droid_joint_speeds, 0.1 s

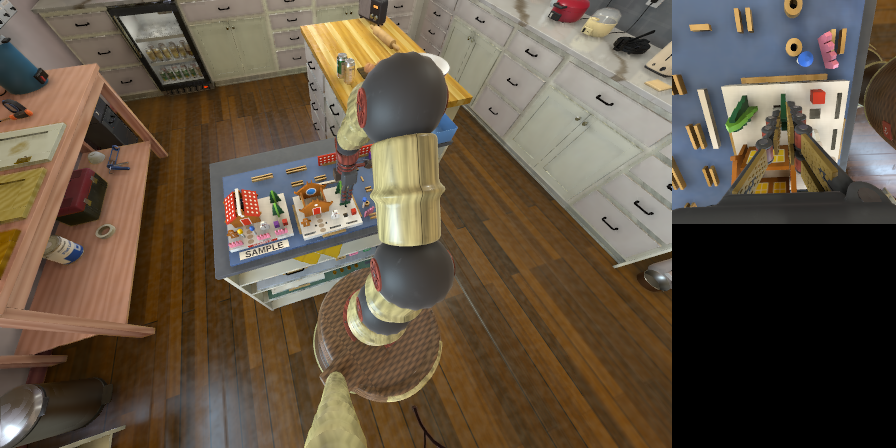R joints 29 3 37 102 0 39 -99, 446 -229 85, -1 0 -100, -94 35 1, 7. Torso joints 221. Base. Camera 28 148 836, 39 -31 -87, -62 -79 0

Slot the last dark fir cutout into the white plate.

[-0.01, 0.02, 0.02, 0.00, 0.00, -0.03, 0.01, 1.00, 0.000, 0.000, 0.000, 0.00]
